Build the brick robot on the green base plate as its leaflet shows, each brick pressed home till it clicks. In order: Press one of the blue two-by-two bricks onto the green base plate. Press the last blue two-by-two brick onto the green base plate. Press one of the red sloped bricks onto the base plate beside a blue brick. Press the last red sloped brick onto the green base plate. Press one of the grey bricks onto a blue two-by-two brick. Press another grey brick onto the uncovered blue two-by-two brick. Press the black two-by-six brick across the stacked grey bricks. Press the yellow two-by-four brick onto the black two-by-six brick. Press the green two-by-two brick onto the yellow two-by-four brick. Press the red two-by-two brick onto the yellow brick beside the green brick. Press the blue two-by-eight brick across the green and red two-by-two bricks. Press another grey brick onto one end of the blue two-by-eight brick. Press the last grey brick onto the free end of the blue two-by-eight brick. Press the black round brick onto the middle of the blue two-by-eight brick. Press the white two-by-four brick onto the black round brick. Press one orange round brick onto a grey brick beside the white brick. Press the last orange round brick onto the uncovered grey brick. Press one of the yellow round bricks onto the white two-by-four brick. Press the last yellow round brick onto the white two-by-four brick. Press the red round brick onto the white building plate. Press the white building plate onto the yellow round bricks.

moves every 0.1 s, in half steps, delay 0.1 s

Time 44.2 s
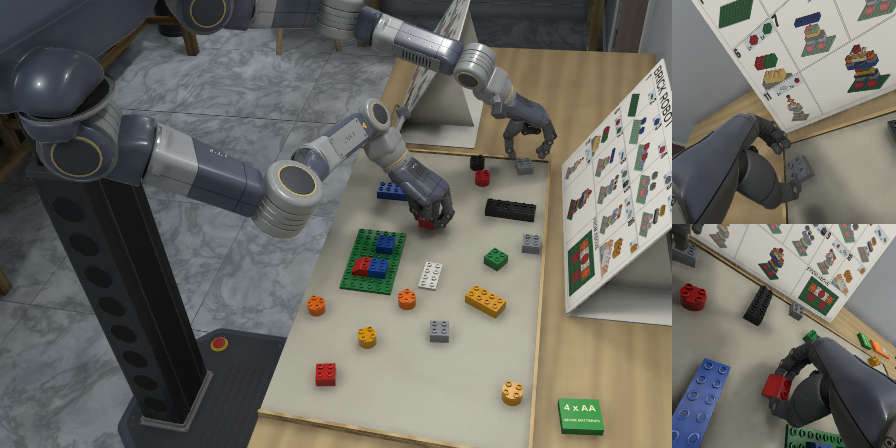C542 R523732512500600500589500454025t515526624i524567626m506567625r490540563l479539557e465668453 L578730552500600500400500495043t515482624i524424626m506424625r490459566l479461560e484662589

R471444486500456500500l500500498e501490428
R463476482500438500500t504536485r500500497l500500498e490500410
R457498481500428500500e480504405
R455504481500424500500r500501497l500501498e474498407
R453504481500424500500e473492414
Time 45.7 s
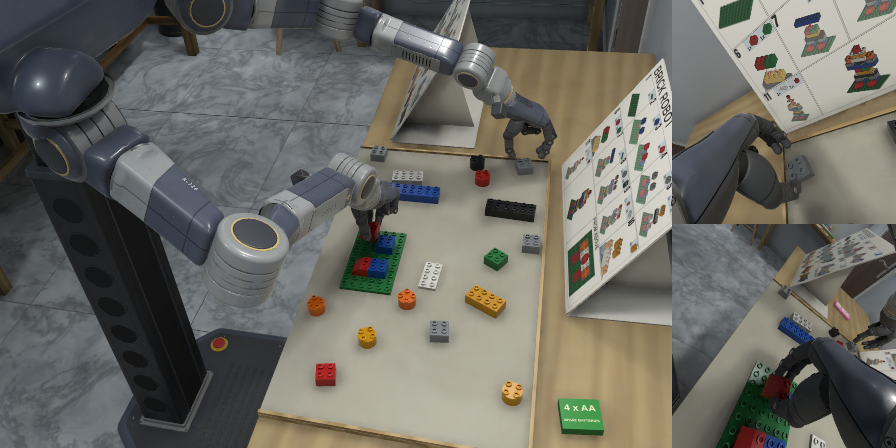C542 R494730500500600500528500596025t515526624i524567625m506567625r490543556l478542551e455657408 L578730552500600500400500495043t515482624i524424626m506424625r490459566l479461560e484662589

R498516500
hold
hold
R500500498 L496512498
R502504498e502500502 L494524498500498500500
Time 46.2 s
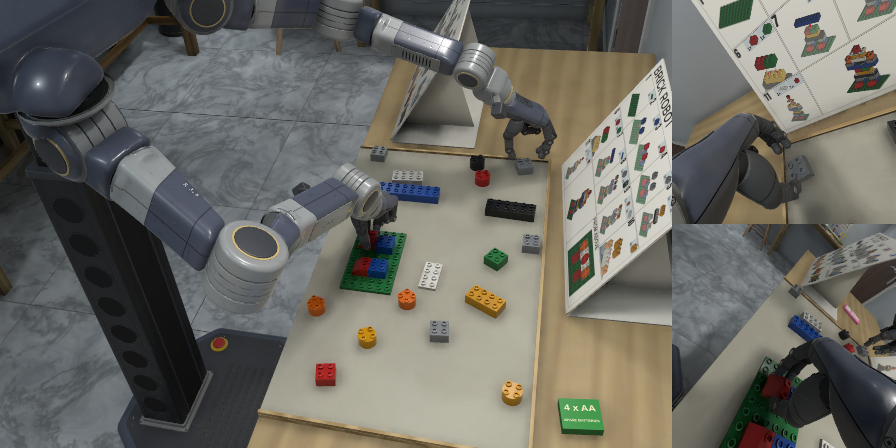C542 R494734500500600500526500597025t515526624i524567625m506567625r490543556l478542551e455658409 L578731552500600500400500495043t515482624i524424626m506424625r490459566l479461560e484663589

R502506498e502502504 L494526498
R500506498e500504502 L498520500
R498506498e498506502 L498512500
R498506498e498506502
R498508498e500508504 L498498498
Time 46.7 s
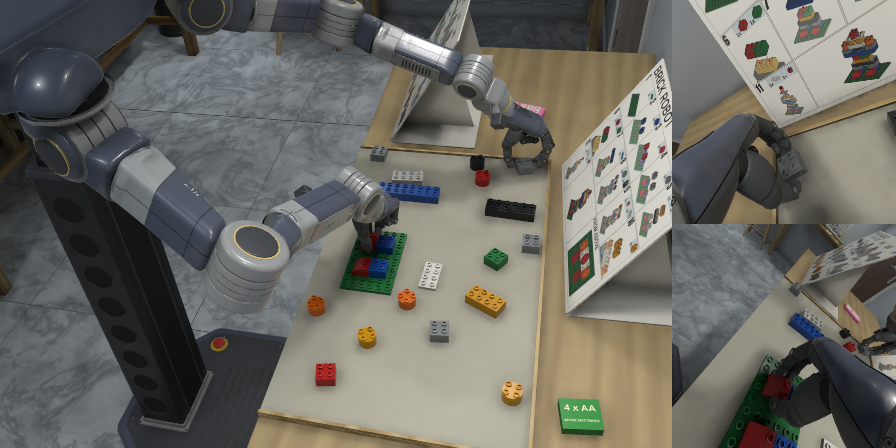C542 R494735500500600500526500597025t515526624i524567625m506567625r490543556l478542551e455659409 L577737552500600500400500494043t515482624i524424626m506424625r490459566l479461560e483665588

R498512498e500508504
R498516498e498510504
R498520498e498512506
R498516498e498510504
Re498510504
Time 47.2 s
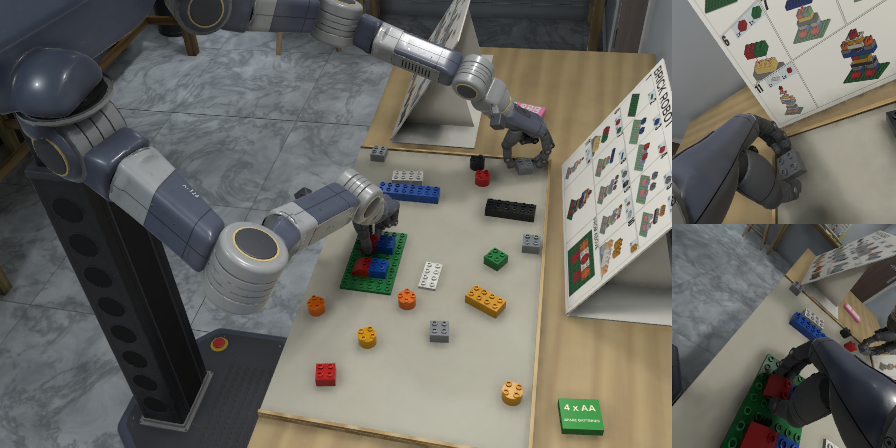C542 R494736500501600500526500596025t515526624i524566625m506567625r490543556l478542551e455660410 L577736552500600500400500494043t515482624i524424626m506424625r490459566l479461560e484665587

hold
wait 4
L500500502
hold
L500498500
hold
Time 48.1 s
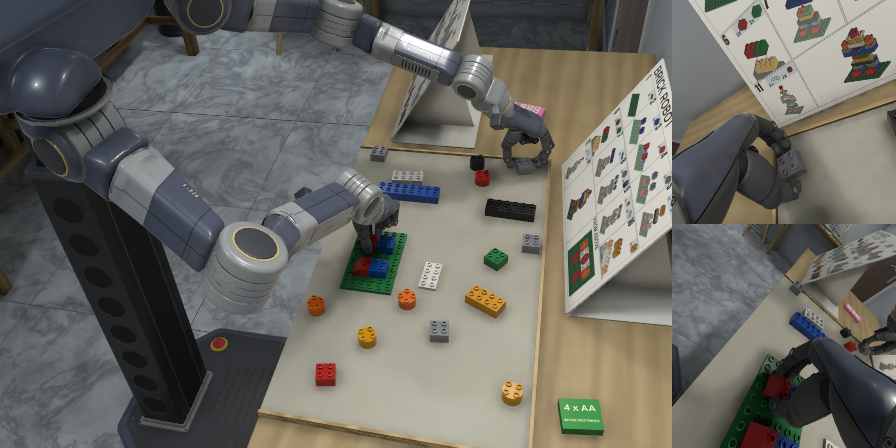C542 R494736500500600500526500596025t515526624i524566625m506566625r490543556l478542551e455660410 L578736552500600500400500494043t515482624i524424626m506424625r490459566l479461560e484665587

Rt503528490i498487496m500488495 Lt500496500i500505499m500504500
R498514498t501510498i499495499m500496499 L500502500i500506499m500505500
R498510498t500499500i500501500m500501500 Li500506500
R498508498t500498500i500502500m500502500 L498502498t500497500i500504500m500505500
R498506498t500497500i500504500m500503500 L498502498t500497500i500504500m500505500
R498502496t500496500i500505500m500504500 Lt500497500i500505500m500505500
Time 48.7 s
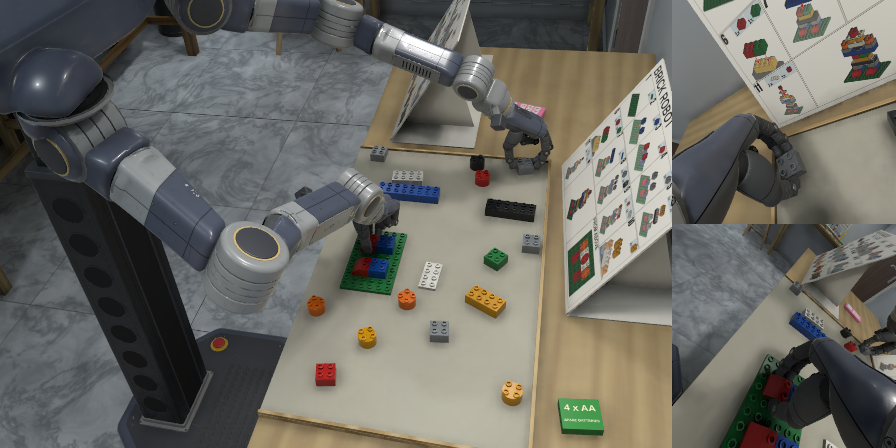C542 R494736500500600500526500597030t515523624i524568625m506569625r490543556l478542551e455660410 L578737552500600500400500494031t515477624i524431625m506431625r490459566l479461560e484665587

R496496496t500491500i500510500m500508500r500498504l500499502 L498500500t500496500m500505500
R496476496i500511500m500506500l501498505 Lt501495499i500502499m500503499
R494454492502508500500t500496500i500506500r500498507l500499504 L496494500t502481495i499507497m500508496r500500498l500500498
R482454469500532500500t500501500i500500501r500500504e471484458 L494476498t503469489i498513495m500513493r500500497
R470466444500554500500r500500502l500500502e444502441 L492456495t503467487i498516495m499515493l501500497
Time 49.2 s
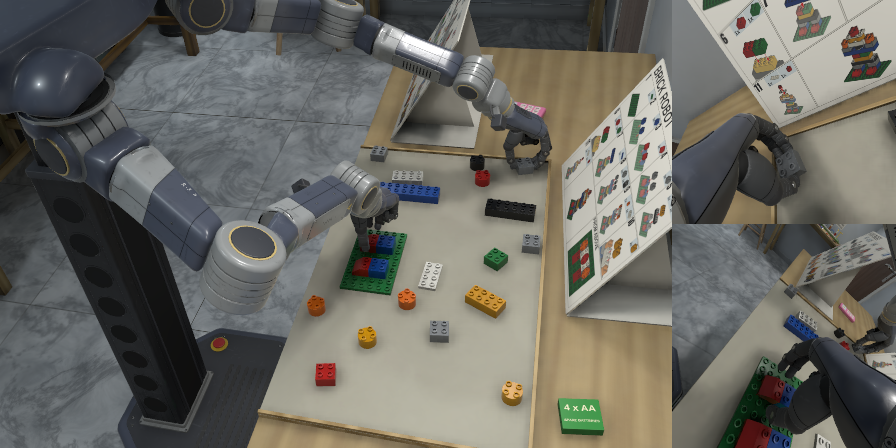C542 R493729497500600499536500593046t515516624i524578625m506576625r490541562l478540556e452656404 L578735552500600500400500494026t515475624i524434625m506434625r490459564l479461558e484664588

R463478428500568500500r500500502e420528437 L466448476500504500500t503467488i498516495m499516494r500500497
R459486422500576502500r500500502 L437452456500508500500r500500497l501499497
R461490422500580500500r500500502l501500502 L416470441500510500500i498517495e478498531
R463492422500582500500r500500502 L401488430500512500500r499500497l500500498e477506523
R463492420500582500500 L395498426500512502500r499500497l500500498e479518513
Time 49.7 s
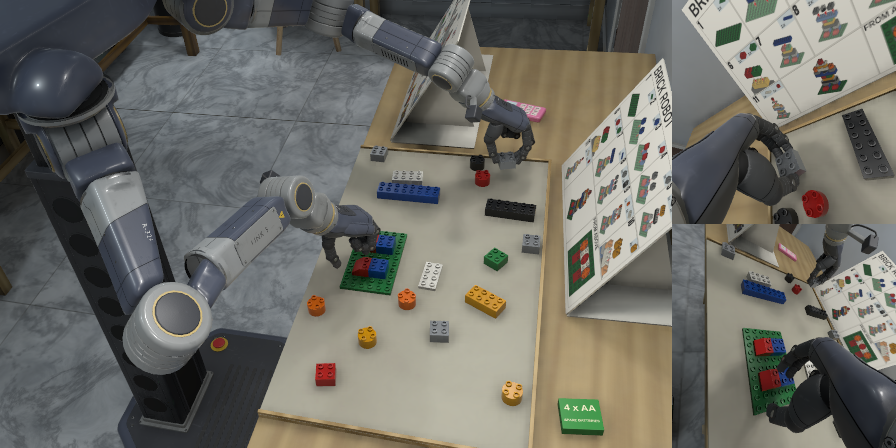C542 R483725476500600501588499547044t515518624i524576626m506576625r490541565l479540558e424671392 L561726540501600500400501502025t515474624i524434625m506434625r490460560l479460555e478663597

R463494420498580500500r500499501l500500501 L395500426500512502500e484520505
R463496424498576502500l500499501 L397500424500512502500r500499497l500499498e488520499
R466496432498568502500 L397498426500512502500e494520492
R473498450498552502500 L395498426500514502500e497522486
R482500467498534502500 L395498426500514500500r500499499l500499499e501522480
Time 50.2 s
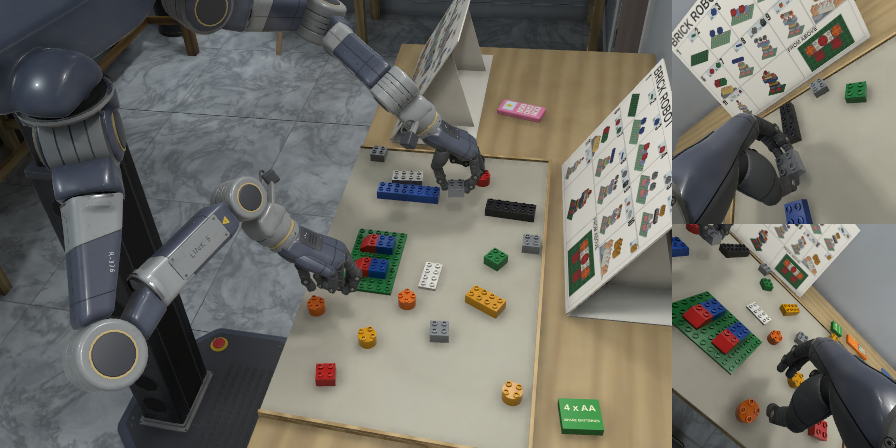C542 R474723457501600501599499483044t515518624i524576626m506576625r490540566l478539559e405682395 L532725520500600500401500513025t515474624i524434625m506434625r490459557l479460552e475669596

R491502483498516502500 L397498426500512500500e506522472
R496502494 L399498426500512502500e512524461
L406500432500512502500r500499499l500499499e511524457
R498500500498500500500 L414504441500510500500e509524457
L439512458500506500500e506520468
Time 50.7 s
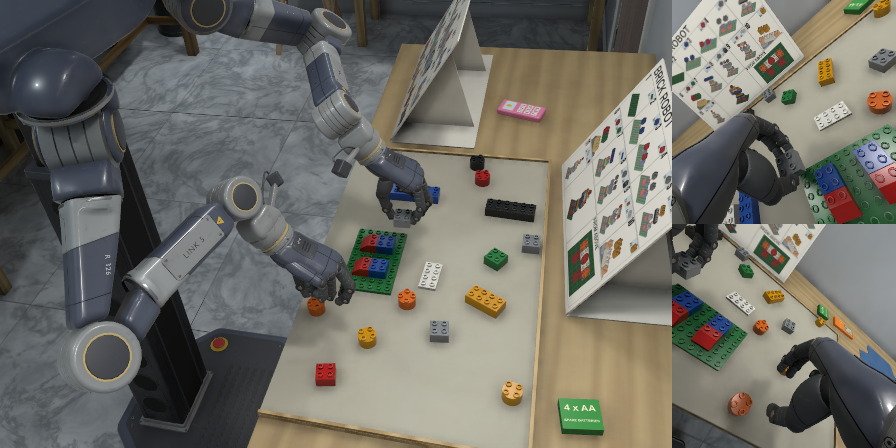C542 R473723455500600500597500476044t515518624i524576626m506576625r490540566l478539559e404683396 L506725501501600500403501524025t515474624i524434625m506434625r490458556l478458551e477676587

L464522476500504502500
L483516491
L494506498
hold
hold
L500502502500502500500
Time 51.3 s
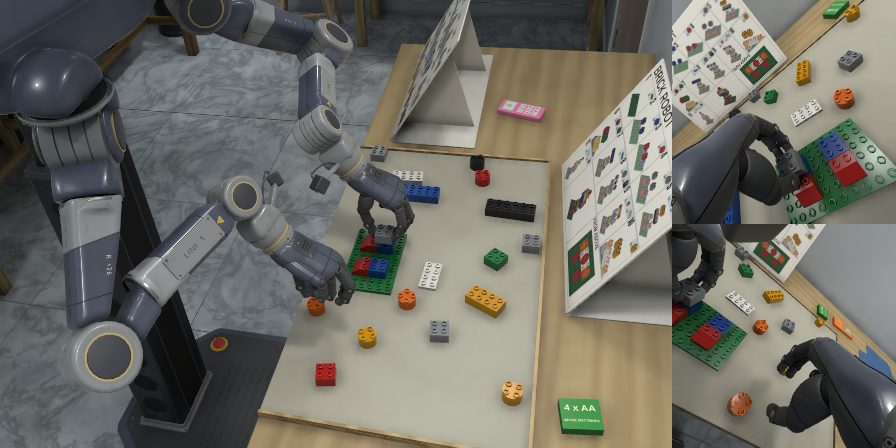C542 R473723455500600500597500476044t515518624i524576626m506576625r490540566l478539559e404683396 L501728497500600500403500526025t515474624i524434625m506434625r490458556l478458551e476678584

L500506504
L500506504
L500506502
L498506500
L498506500
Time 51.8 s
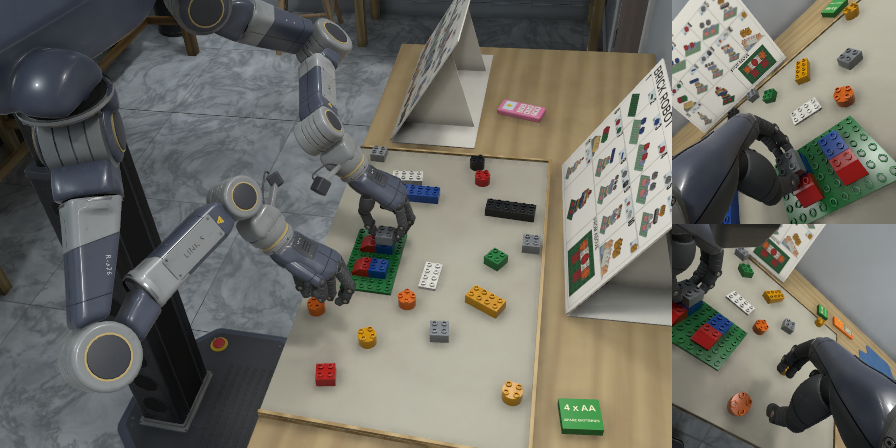C542 R473723455500600500597500476044t515518624i524576626m506576625r490540566l478539559e404683396 L502730498500600500404500527025t515474624i524434625m506434625r490458556l478458551e476678584

L498508500
L498512500
L498516500
L498518500500502500500
L498516500
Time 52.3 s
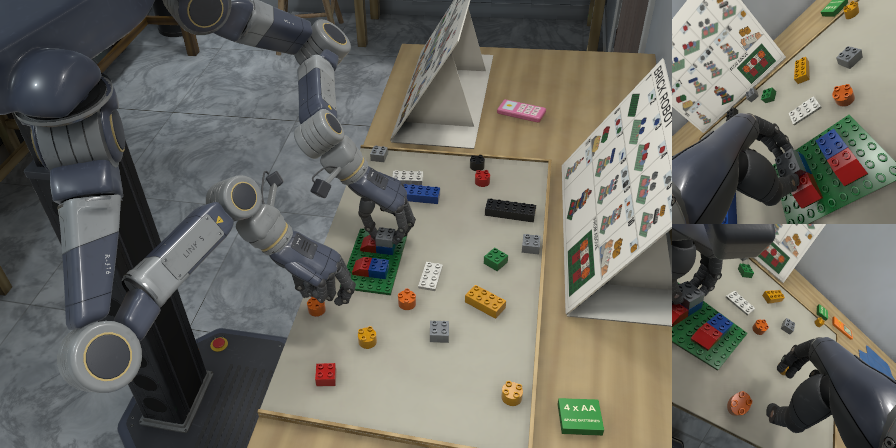C542 R473723455500600500597500476044t515518624i524576626m506576625r490540566l478539559e404683396 L502731498500600500404500527025t515475624i524434625m506434625r490458556l478458551e475679584

hold
hold
R500480500 L498512500t502483495i499508498m500508497
R500456500 L498510500t500499500i500500501m500501500
R500430500 L498508500t500501500i500498500m500499500
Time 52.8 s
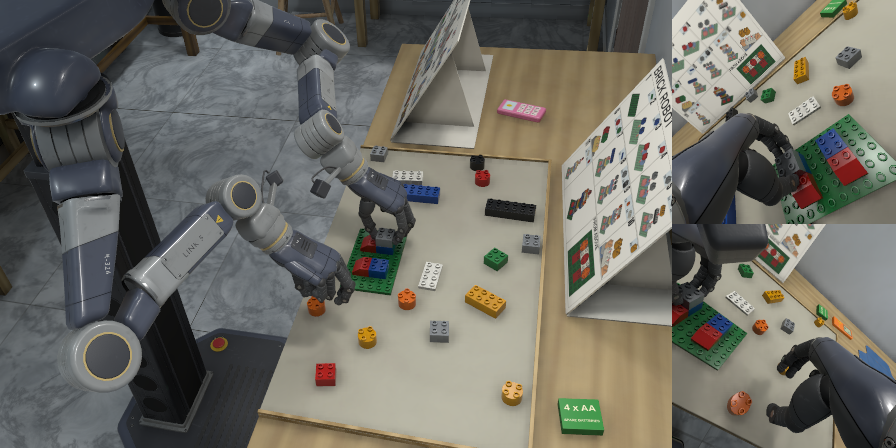C542 R473720455500600500597500476044t515518624i524576626m506576625r490540566l478539559e405683396 L502731498500600500404500527026t515475624i524434625m506434625r490458556l478458551e475679584

R498410502 L496504502t500502500i500497500m500497500
R496404502e557498510 L496502502t500503500i500496499m500496500
R496412502e565490508 L498496502t500507500i500492500m500492500r500501502l500501501
R498434502e557488506 L498480502t501508500i500494500r500502506l501503503
R498458500 L498458504t501505500r500501505l500501504
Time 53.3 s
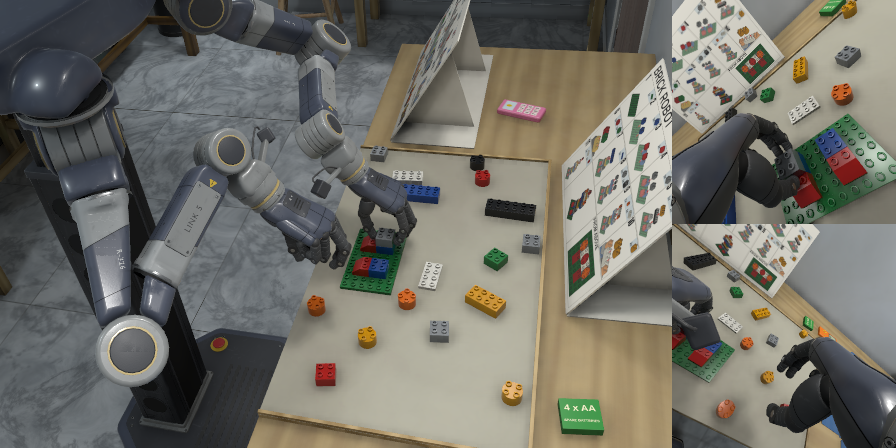C542 R473697455501600500597499476043t515518624i524576626m506576625r490540566l478539559e419682399 L502731498500600500404500527038t514481624i524427625m506427625r490458557l478458551e476678585

R498478500 L501432512t500501500i500499500r500501503l501502504e515474509
L504414524i500499500r500500502l501501506e517464519
L508404538r500500502e512460529
L509402548t500499500r500500502e506458536
L509410546r500500502e504460534
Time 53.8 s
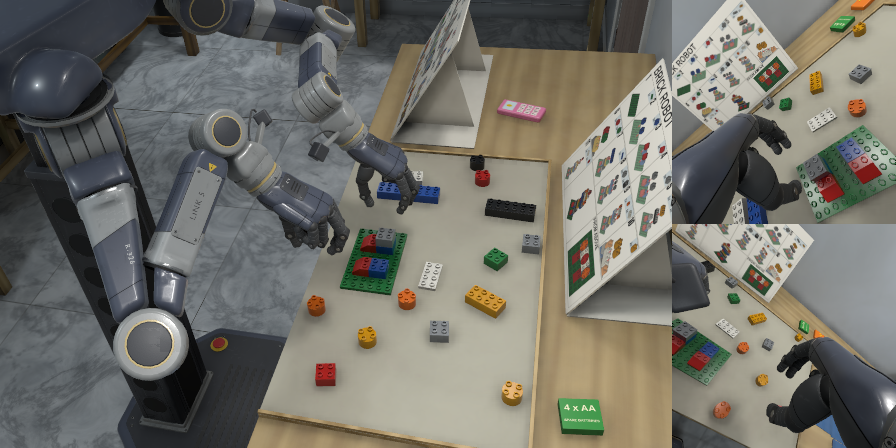C542 R473693455500600500597500476043t515518624i524576626m506576625r490540566l478539559e421681399 L503709504500600500404500527044t515483624i524424625m506424625r490459562l479461559e479669591

L508424538r500500502l500500501e504464526
L506444528r500500502
L503462518
L501482508r500500502
L498494504
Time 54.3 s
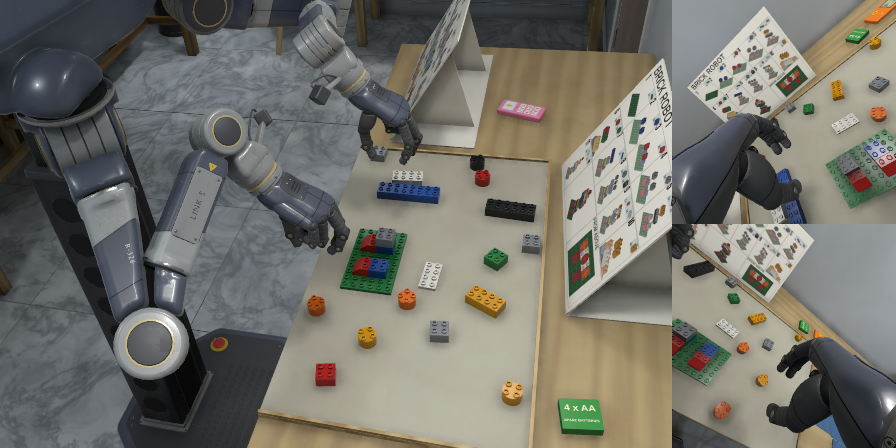C542 R473693455500600500597500476043t515518624i524576626m506576625r490540566l478539559e421681399 L505693512500600500404500527043t515483624i524424625m506424625r490459565l479461560e479663596

hold
L498500500
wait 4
L498500500
hold
hold
R498500500 L498500500
R498508500e500508500 L498508500e502506500
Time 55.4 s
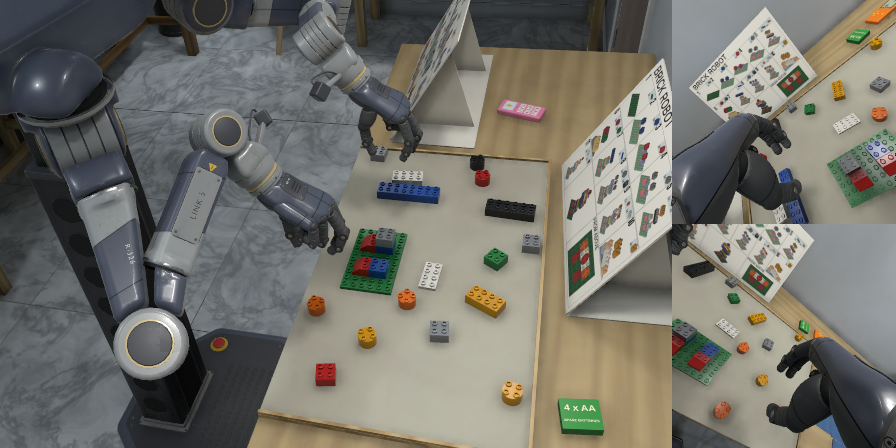C542 R473693455500600500597500476043t515518624i524576626m506576625r490540566l478539559e421681399 L505693512500600500404500527043t515483624i524424625m506424625r490459566l479461560e479663596

R498520500e500520500 L498520500e502520500
R498534500e500534500 L498532500e500534500
R498546500e496544500 L498544500e498544500
R498554500e490548501 L498554500e496550500
R498548500e494544500 L498548500e498546500
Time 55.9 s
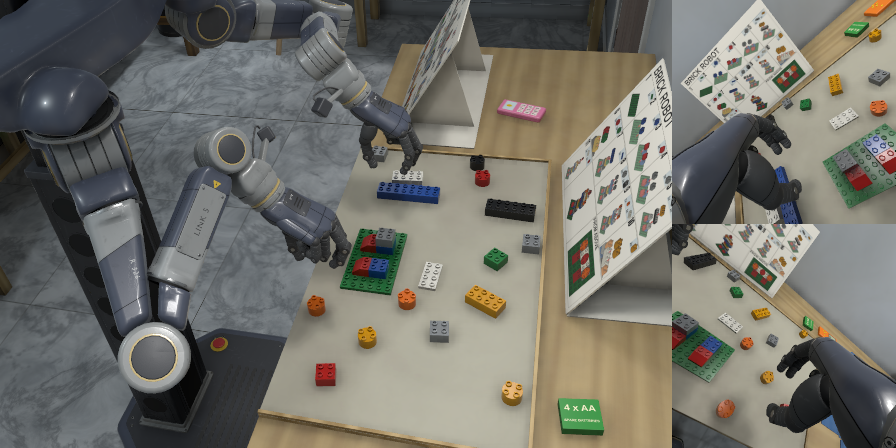C542 R473704455500600500597500476043t515518624i524576626m506576625r490540566l478539559e420691399 L505704512500600500404500527043t515483624i524424625m506424625r490459566l479461560e478673596

R498542500e498542500 L498542500e498542500
R498538500e500540500 L498540500e500540500
R498538500e502540500 L498538500e500540500
R498540500e502542500 L498538500e500542500
R498540500e502542500 L498540500e502542500
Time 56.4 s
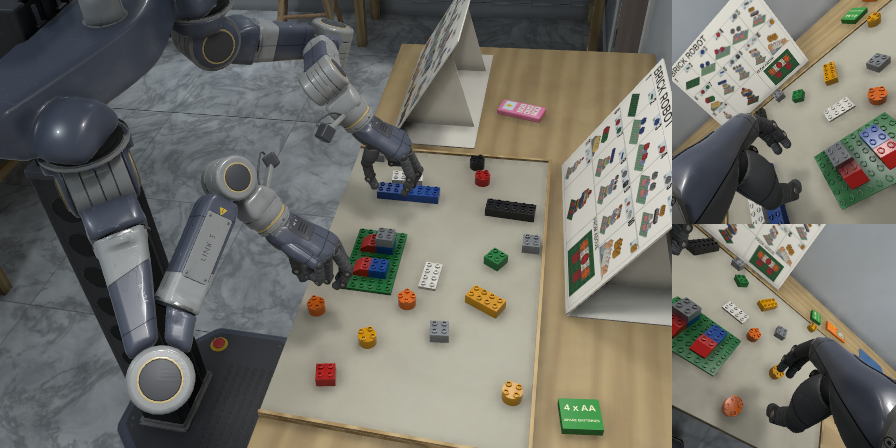C542 R473715455500600500597500476043t515518624i524576626m506576625r490540566l478539559e420703399 L505716512500600500404500527043t515483624i524424625m506424625r490459566l479461560e478685596

R498540500e502542500 L498540500e502542500
R498534502e508540501 L498534500e504538498
R498520502e512530501 L498520500e506528498
R498506500
hold
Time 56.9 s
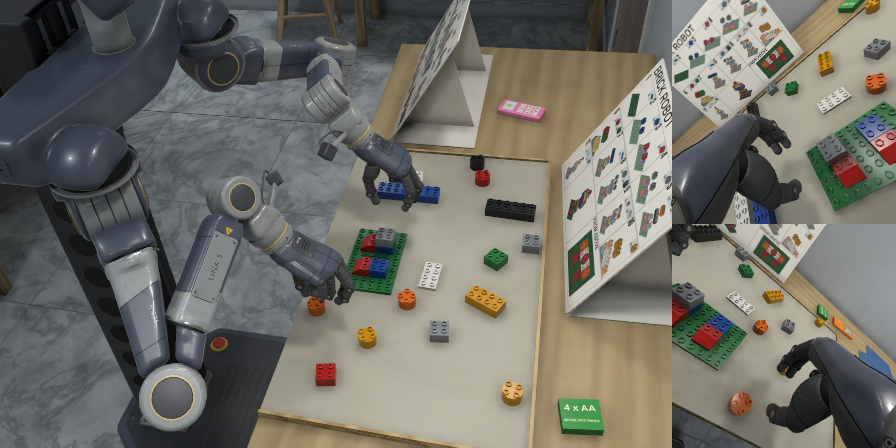C542 R473723455500600500597500476043t515518624i524576626m506576625r490540566l478539559e421711399 L505723512500600500404500527043t515483624i524424625m506424625r490459566l479461560e479693596

hold
hold
hold
R518502497500498502500 L516502503500486500500
R538504492 L536504506500470500500
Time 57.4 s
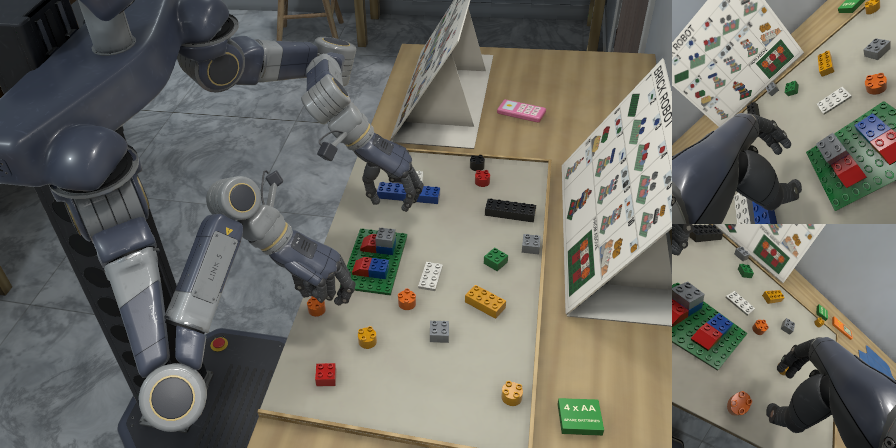C542 R475723455500600500597500476043t515518624i524576626m506576625r490540566l478539559e422711399 L507723513500600500403500523043t515483624i524424625m506424625r490459566l479461560e479693595

R559506486500496500500 L561504506500454500500
R579508483500494500500e516484493 L579504507500440500500e535496450
R593508478500492498500e524480493 L591506508500432500500e538492441
R601508478502492498500e530480496 L597504510500428498500e536490434
R605508477502492498500e536478502 L597504512500426498500e536490428
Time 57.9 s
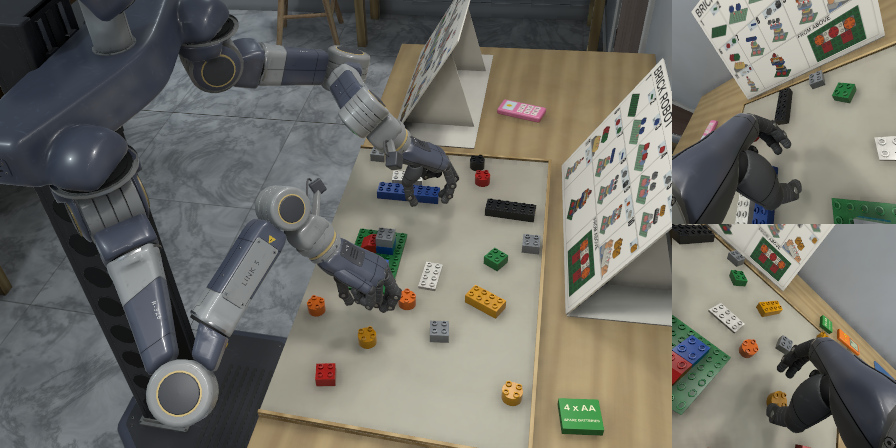C542 R497725450499600500598501482043t515518624i524576626m506576625r490540566l478539559e428707398 L529725515499600499405499467043t515483624i524424625m506424625r490459566l479461560e488692581

R601508478500492498500e538478504 L597504512502426498500e533484422
R585510481500492498500e533482508 L593506510502430498500e531480418
R571512486500494498500e527488508 L589504510500432498500e527474416
R549514489e516494507 L579504509500440498500e521470417
R528516494500498498500 L569506508500448498500
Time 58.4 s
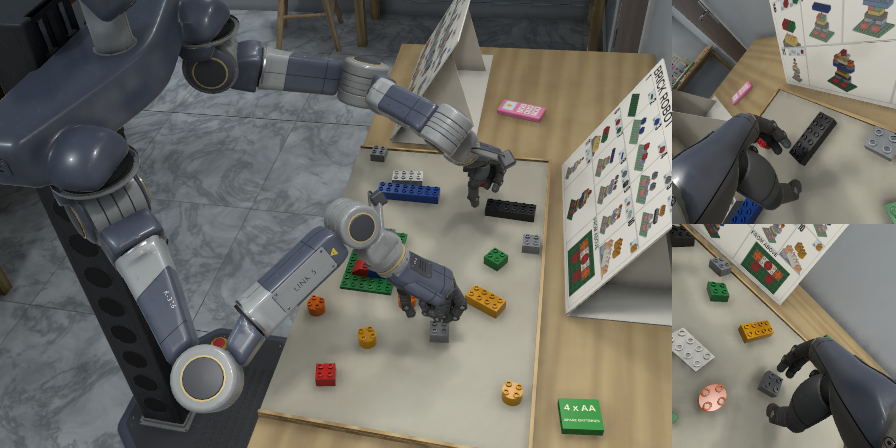C542 R519729445499600500599501487043t515518624i524576626m506576625r490540566l478539559e436702400 L554727517499600500445499417043t515483624i524424625m506424625r490459566l479461560e496686559

R514516497 L559510508500456498500
L540516505500468498500
R498500500500500498500 L524518502500480498500
R498498502
L500500502
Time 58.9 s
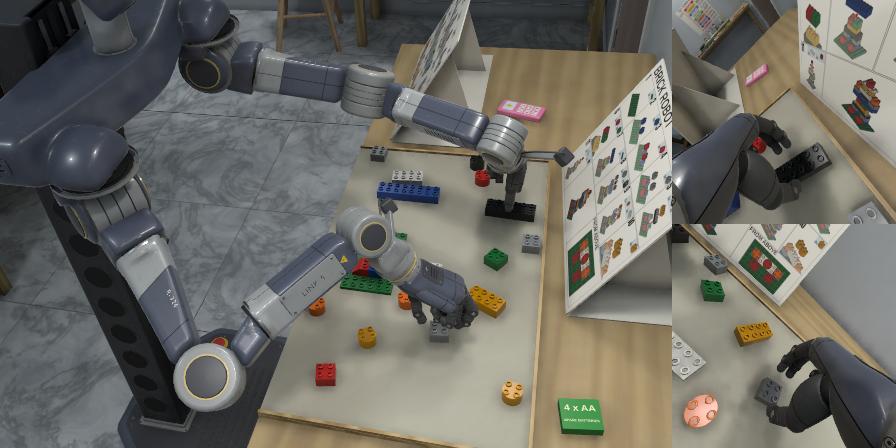C542 R521731444500600500599501488043t515518624i524576626m506576625r490540566l478539559e436703400 L564730518499600500469500405043t515483624i524424625m506424625r490459566l479461560e497681545

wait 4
L498498502
hold
hold
hold
R498512500
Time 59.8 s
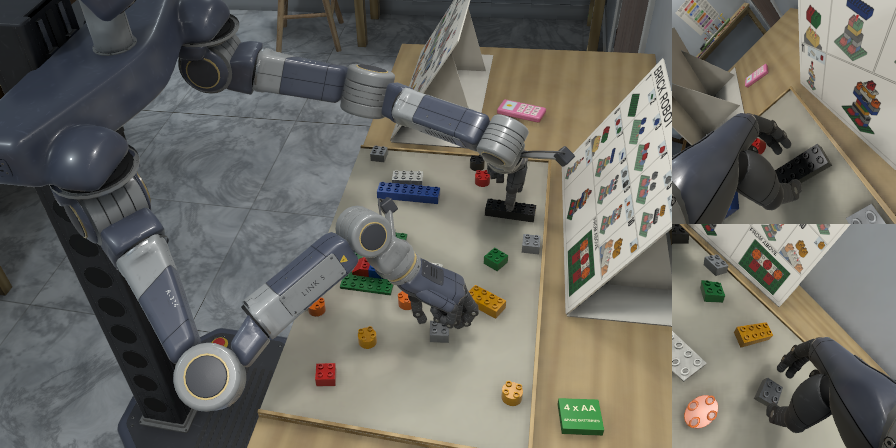C542 R521731444500600500599500488043t515518624i524576626m506576625r490540566l478539559e436703400 L564730519500600500469500405043t515483624i524424625m506424625r490459566l479461560e497681545

R496524500
R496526500500500498500
R498522502
R498512502
hold
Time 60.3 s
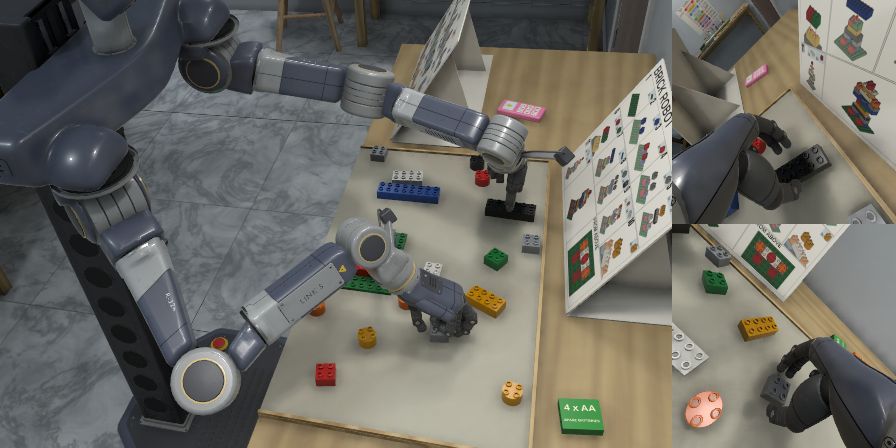C542 R521737444500600500599500488043t515518624i524576626m506576625r490540566l478539559e434706401 L564730519500600500469500405043t515483624i524424625m506424625r490459566l479461560e497681545

hold
R498500500t500504500i500494499m500497500
Rt500505500m500496500
R500502500i500494499
Rt500504500i500496500m500496500
R498502502t500504500i500497500m500496500
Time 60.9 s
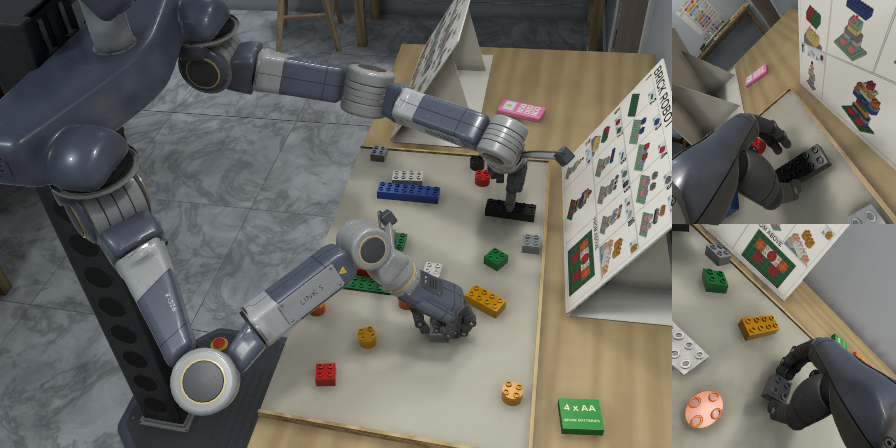C542 R521737444500600500599500488033t515522624i524570625m506572625r490540566l478539559e433706401 L564730519500600500469500405043t515483624i524424625m506424625r490459566l479461560e497681545

Rt500504500i500497500m500496500
Rt500504500i500499500m500496500
R498494500t500499500i500501500m500499500
R498478500t501512497i499495499m500495498r500500499l501500499
R494460506t502526492i499488497m500490496r500500497l501500497e518478493
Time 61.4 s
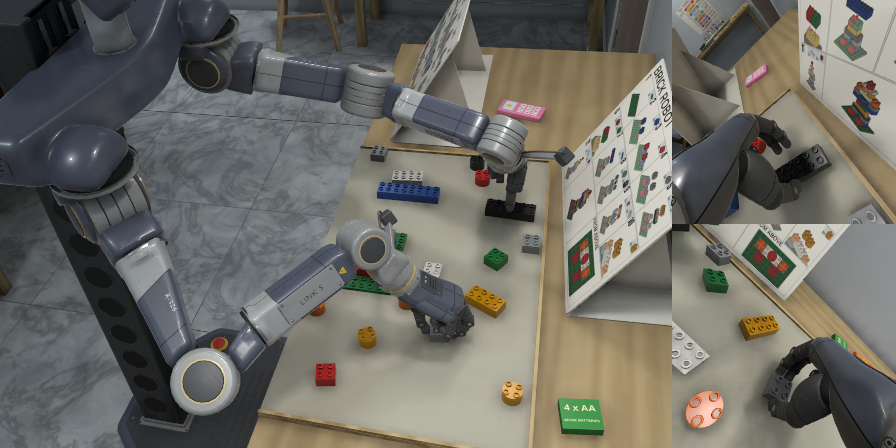C542 R521735444500600500599500488029t515524624i524569625m506568625r490540566l479539559e434706401 L564730519500600500469500405043t515483624i524424625m506424625r490459566l479461560e497681545

R482450529498502500500t504535486i498483495m500485494
R467450552498506500500r500500497
R453466575500508500500i498482495m499483494r500500497l501501497
R442484592500510502500t503532487
R438494598500510502500m499483493r500500497e543504543
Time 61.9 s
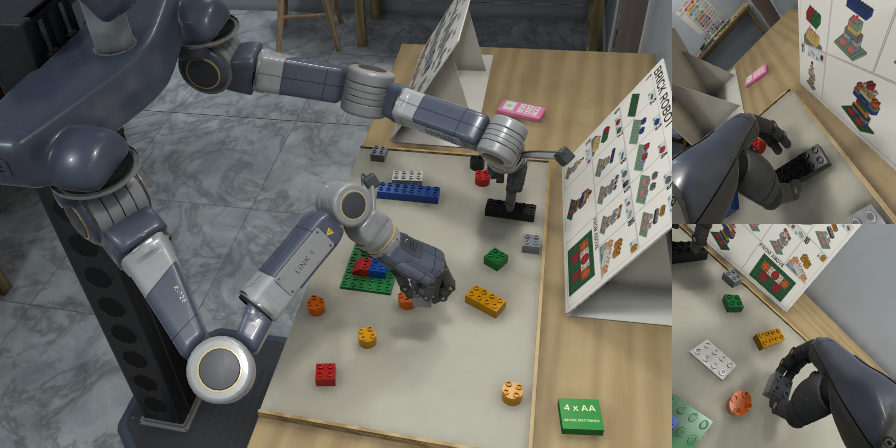C542 R511726460500600500598500482025t515528624i524568625m506568625r490540561l479540555e442703405 L564730519500600500469500405043t515483624i524424625m506424625r490459566l479461560e497681545

R440496596500510500500r500501497l500500498e545502549
R445500586500510500500e541504554
R452504573500508500500e533506552
R467514550500506500500t504532487r500501498l500501498
R480520527
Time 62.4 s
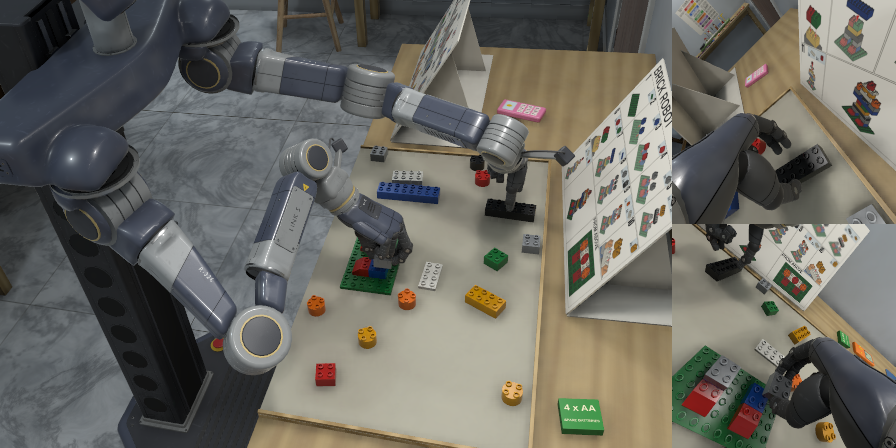C542 R498727481501600500597499474025t515527624i524568625m507568625r490541558l479540552e451705418 L564730519500600500469500405043t515483624i524424625m506424625r490459566l479461560e497681545

R491514511500500502500
Rr500501499l500501499
hold
hold
R498502500500502500500r499501499 L496512500
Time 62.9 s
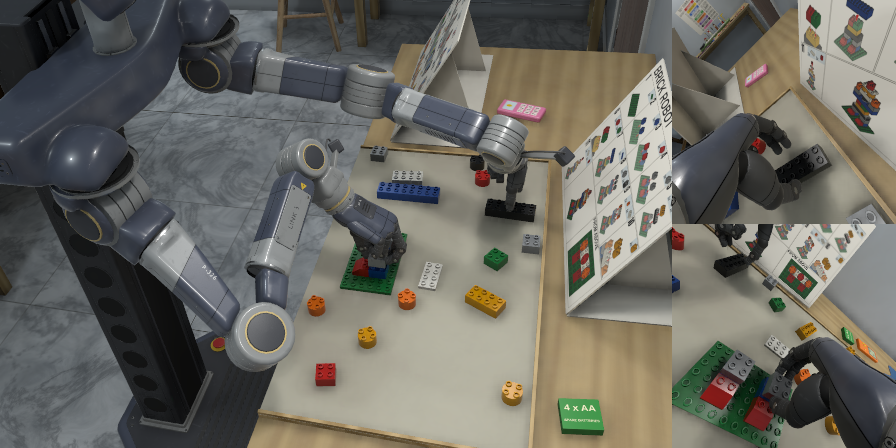C542 R497729482500600500597500474025t515527624i524568625m507568625r490542556l478541551e451706419 L564730519500600500469500405043t515483624i524424625m506424625r490459566l479461560e497681545

R498504500 L496526498
R498506500500502500500 L496530498
R498506500 L496524500
R498506500 L496512502
R498506500 L498502500
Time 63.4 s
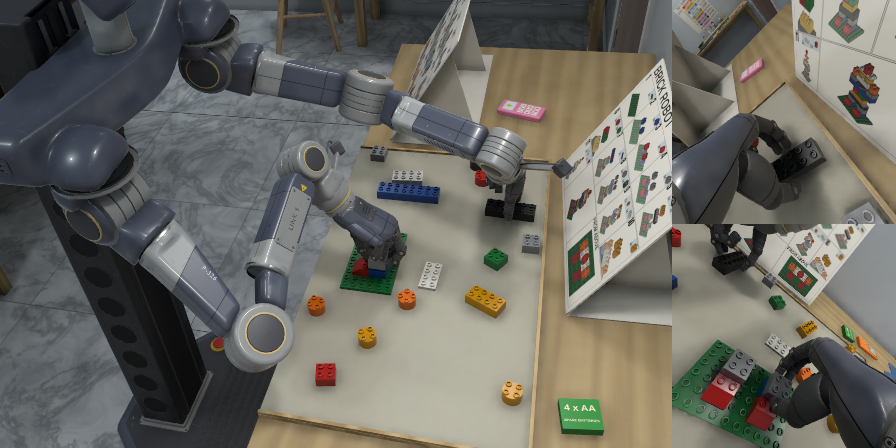C542 R497730482500600500596500473025t515527624i524567625m507568625r490543556l478542551e450707420 L564737518500600500469500405043t515483624i524424625m506424625r490459566l479461560e496684544

R498508500
R498514500
R498516500
R498516500
R498516502
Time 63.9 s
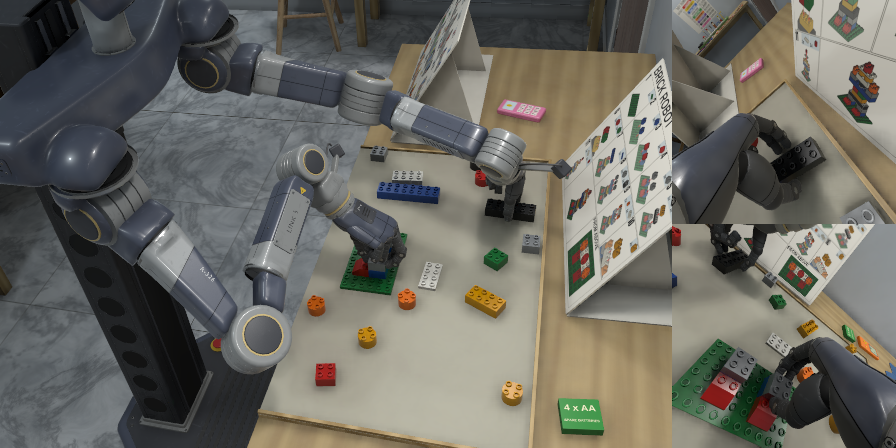C542 R497731482501600500596499473025t515527624i524567625m507567624r490543556l478542551e449707419 L564737518500600500469500405043t515483624i524424625m506424625r490459566l479461560e496684544

Rt505533487
Rt504534486m499485494
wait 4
L500500502
hold
hold
hold
R496512500t502518495i499492498m499492498 L500500500t500496500i500504500m501504500
R496510500t500499500i500499500m500499500 L500502500
R498508502t500498500i500501500m500501500 Lt500496500i500504500m500504500
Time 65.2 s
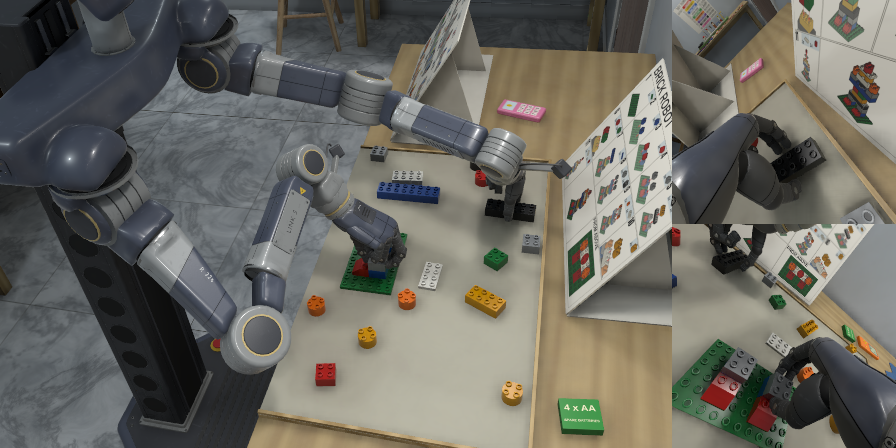C542 R497731482501600500596499472026t515526624i524567625m506567625r490543556l478542551e449707419 L564737518500600500469500405040t515481624i524426625m506426625r490459566l479461560e496684544

R496506502t500498500i500503500m500503500 L498500500t500497500i500504500m500504500
R496502500t500497500i500504500m500504500 L498500500t500497500i500504500m500504500
R496496500t501491500i500508500m500508500r500499502l500499501 Li500504500m500504500
R500476498500498500500i500506500r500498506l501498505 Lt500497500i500504500m500504500
R508458496500492498500m500503500l500499504e515476491 L496494500i500504500m500501500
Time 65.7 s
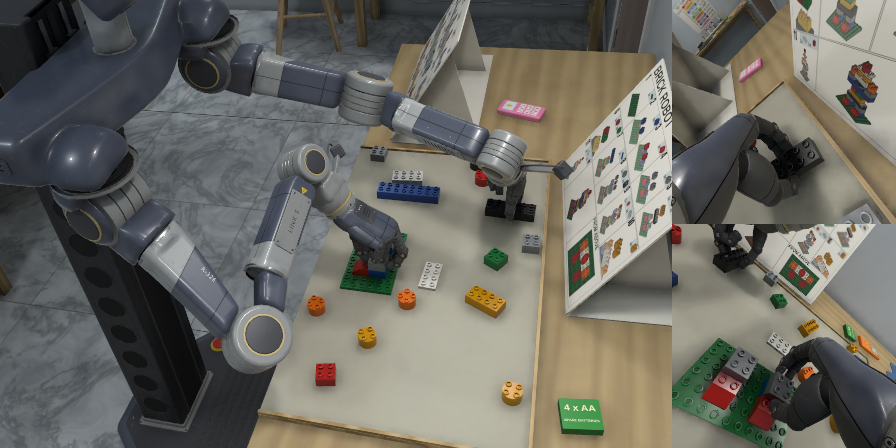C542 R497731482500600500596500473039t514520624i524574625m507574625r490542557l478541551e450707420 L565738518500600500469500405030t515477624i524432625m506432625r490459566l479461560e496684544

R537460482500472498500t500499501r501498504l501498504e502468466 L496478500500502500500t500495499i499502499m500502499r500500499
R570474466500450500500t500501501r500500504l500499504e485470445 L492460499500504500500t502481496i498507498m499508497r500500497l500500498
R589492452500436502500i499500500m500500501r500500504l501499504e474474441 L471450488500518500500t503469490i498513496m499514495l501500497
R597502448500430500500l500501503e475478451 L447450479500534500500t503467488i498516495m499515494r500500497
R599506450502430498500r500500502l501500502e488476467 L426464473500548500500t503467487i498518494m500517493r499500497l501499497e496516564
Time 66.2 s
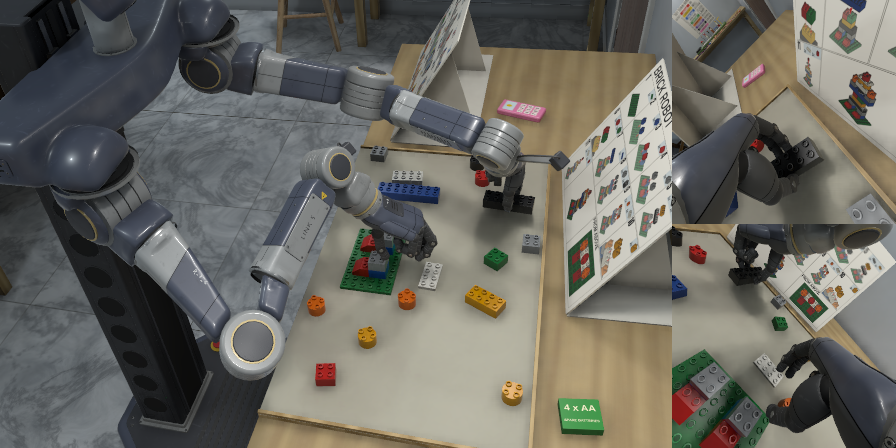C542 R513724474499600499599502513044t515517625i524576625m507576625r490540565l479539558e448699408 L560729516500600500459500409026t515474624i524433625m506433625r491459564l479461558e496684552

R595508452502432498500l500500501e507464480 L412480465500556500500m500518493e492522561
R591508452502436498500e522462499 L401490460500564502500m499518493r500500497l500500498e489526553
R589510452502440498500 L397490456500568502500r500500497l500500498e487522547
R570516464502452496500 L393490455500570502500e488516539
R543522479502470496500 L391490453500572502500r500499497l500499498e490512531
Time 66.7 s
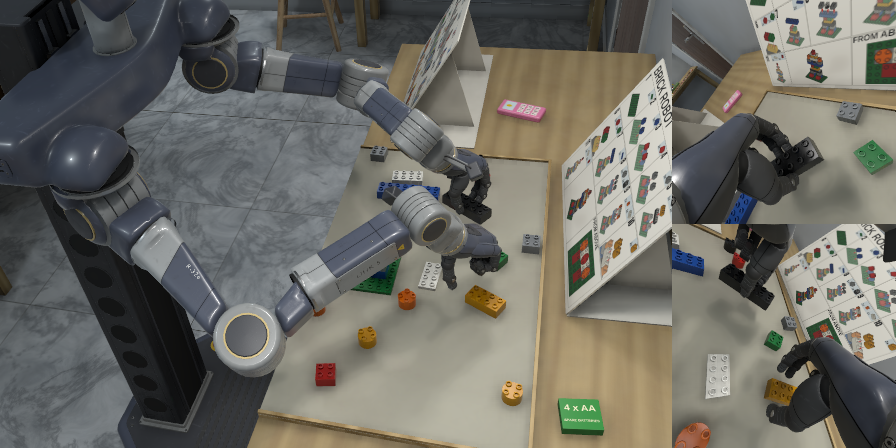C542 R539727462499600499575501567043t515517625i523576625m507576626r490540566l478539560e454690409 L535724506501600500416501446025t515474624i524433625m506433625r490460560l479461554e493690566

R517518491502484498500 L391488453500572500500e492508525
R504508496 L391488453500572500500e493504516
L397492456500568502500r500499498l500499498e495504510
R498500500 L409498462500560502500e499500508
L434508470500544502500e498504504
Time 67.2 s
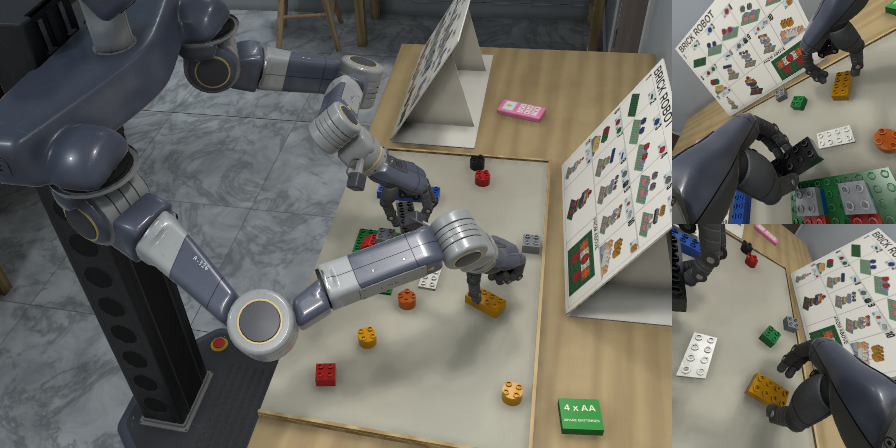C542 R543730460500600500567500574043t515517625i523576625m507576626r490540566l478539560e456690411 L507721494501600500400501508025t515474624i523433625m506433625r490458557l478459552e492691571

L461518482500526502500r499499499
L479516491500514502500
L492506497
hold
L498500500
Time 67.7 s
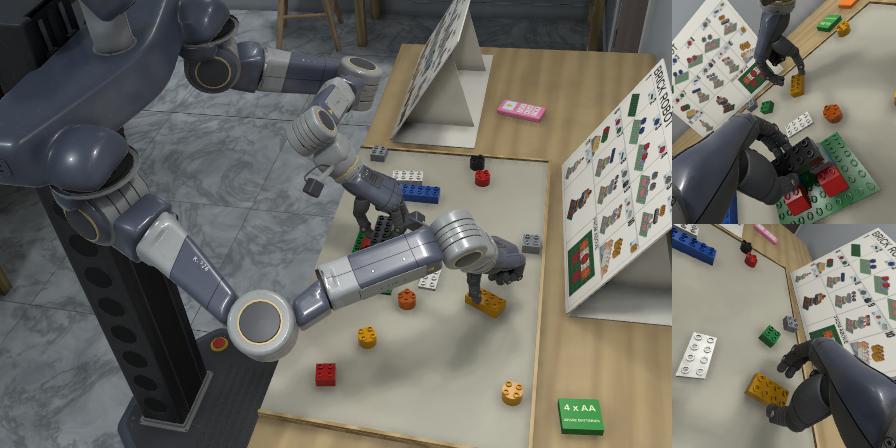C542 R543730460500600500567500574043t515517625i523576625m507576626r490540566l478539560e456690411 L499724490500600500404500526025t515474624i523433625m506433625r490457556l478459551e491692571

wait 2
R498512500 L498502500500502500500
R498526500 L498504498500504500500
R498530502 L500506498
R498524500 L500506498
R498514500 L498506500
